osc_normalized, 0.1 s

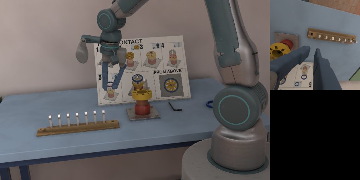R 376 347 149, 15 12 -98, 13 98 14, 17. Camera -712 408 491, 94 -14 -32, -16 -99 -4

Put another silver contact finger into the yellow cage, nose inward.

[-0.037, 0.056, -0.094, -0.071, 0.078, 0.061, 0.63]
